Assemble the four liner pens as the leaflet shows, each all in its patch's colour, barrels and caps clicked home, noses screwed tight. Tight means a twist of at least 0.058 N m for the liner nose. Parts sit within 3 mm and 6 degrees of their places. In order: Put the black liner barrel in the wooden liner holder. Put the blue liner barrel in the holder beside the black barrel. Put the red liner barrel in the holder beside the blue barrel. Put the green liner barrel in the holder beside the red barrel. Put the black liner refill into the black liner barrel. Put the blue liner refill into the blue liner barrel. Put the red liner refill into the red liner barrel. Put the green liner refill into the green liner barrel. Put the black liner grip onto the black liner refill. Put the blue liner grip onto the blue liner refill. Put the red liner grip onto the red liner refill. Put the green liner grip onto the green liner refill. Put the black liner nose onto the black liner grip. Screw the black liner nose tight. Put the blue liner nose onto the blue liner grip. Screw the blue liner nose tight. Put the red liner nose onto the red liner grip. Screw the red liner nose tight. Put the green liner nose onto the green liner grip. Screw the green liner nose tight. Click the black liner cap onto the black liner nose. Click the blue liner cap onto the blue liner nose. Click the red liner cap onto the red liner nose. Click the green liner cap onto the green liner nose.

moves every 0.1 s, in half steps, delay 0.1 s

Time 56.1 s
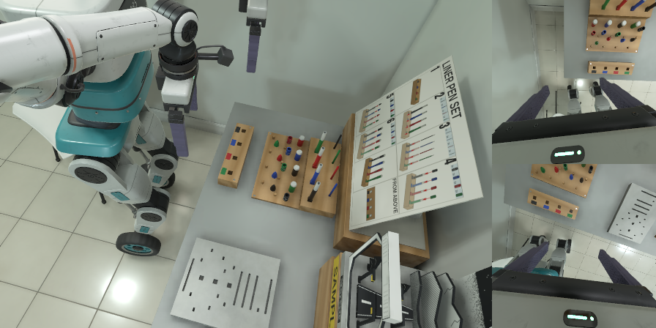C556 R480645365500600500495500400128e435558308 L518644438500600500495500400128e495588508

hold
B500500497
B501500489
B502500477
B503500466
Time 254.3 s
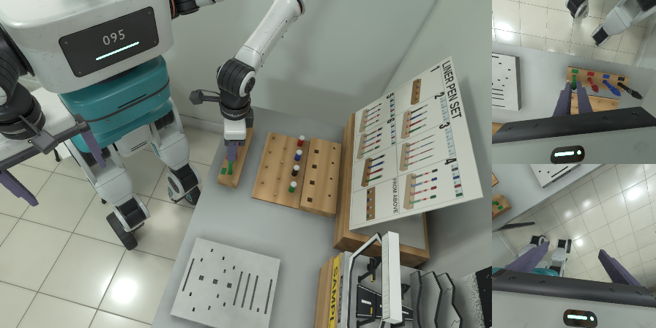C556 R425645328500600500425500434128e352558321 L506676371499600500502500600013e542584433

L500500500500608500500e503508502
L500500500498608499500
L500500500498608499500
L500500500500608500500
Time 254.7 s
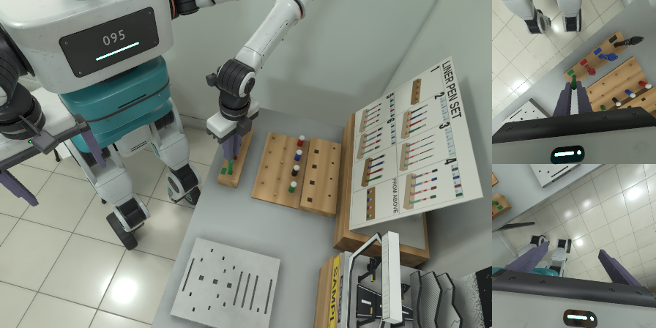C556 R424645328500600500425500434128e352558321 L506676371500600500576500566013e543587433

L500500500500608500500e501508498
L500500500500608500500
L500500500500608500500
L501500498500608500500e503508502
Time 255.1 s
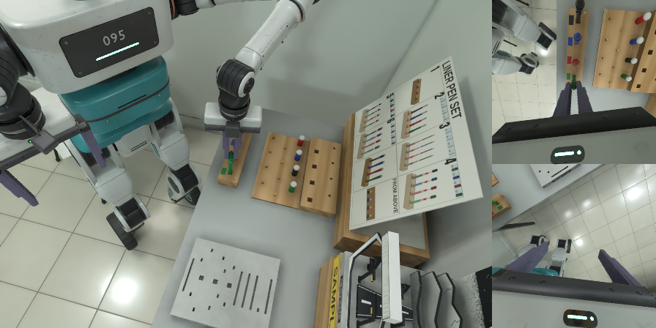C556 R424645328500600500425500434128e352558321 L506676371500600500599500488013e543590433

L501500498500608500500
L500500500500608500500
L500500500498608499500e502506504
L500500500500608500500
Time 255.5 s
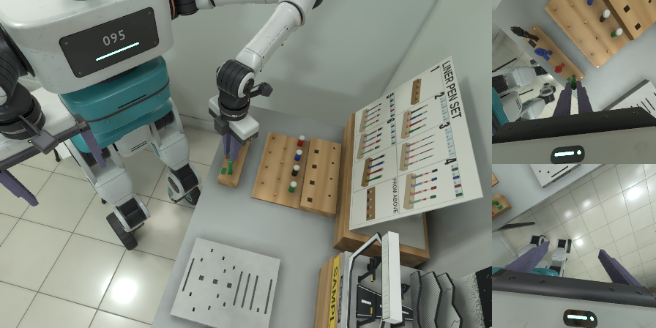C556 R424645328500600500425500434128e352558321 L506676371500600501558500418013e544592433

L501500498500608500500
L501500498500608500500e504506505
L500500500500608500500
L500500500500608500500
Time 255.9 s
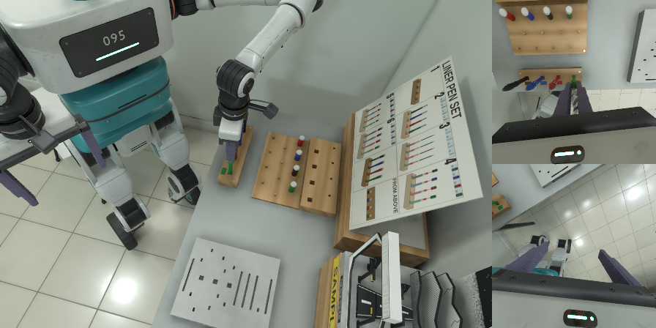C556 R425645328500600500425500434128e352558321 L506676371500600500478500402013e544594434

L500500500500608500500e504508505
L500500500500608500500
L500500500500610500500e502502504
L500500500500608500500
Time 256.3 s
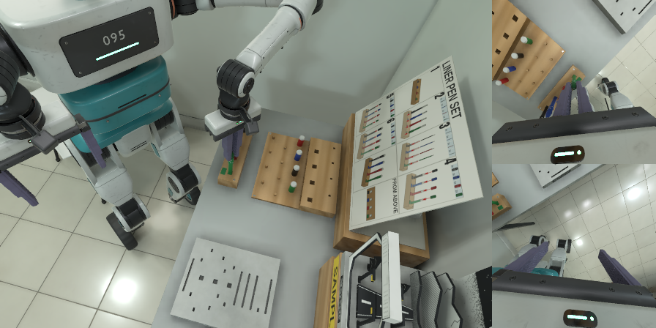C556 R425645328500600500425500434128e352558321 L506676371500600500413500451013e545596434

L500500500500600500510
L500500500500562500507
L500500500500520500500
hold
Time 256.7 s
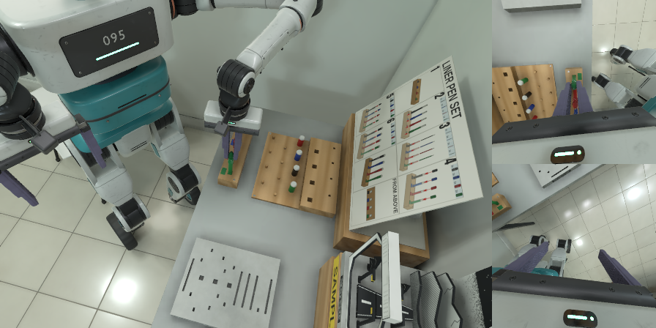C556 R424645328500600500425500434128e352558321 L506676371500600500401500517023e545597434

L500500500500492500500
L500500500500454500500e498492499
L500500500500412500500
L500500500500396500500
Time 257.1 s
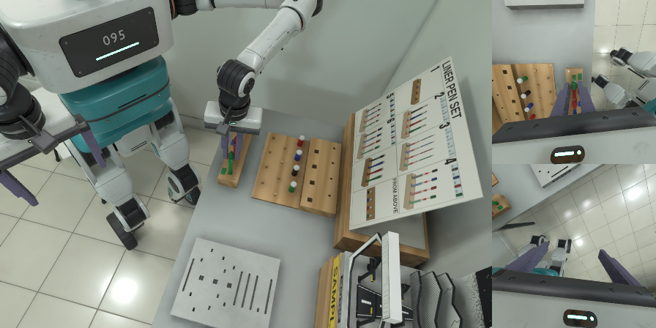C556 R425645328500600500425500434128e352558321 L506676371500600500400500503020e545596434

L500500500500392500500e498492499
L500500500500392500500
L500500500500392500500
L500500500500392500500e497488498
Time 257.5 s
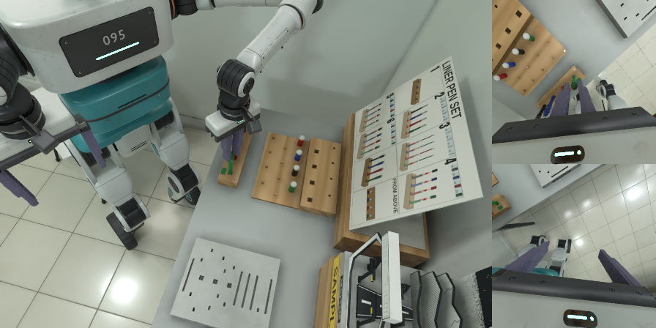C556 R425645328500600500425500434128e352558321 L506676371500600500430500429020e545595434

L500500500500392500500
L498500499500392500500
L500500500500392500500
L500500500500392500500e499490502
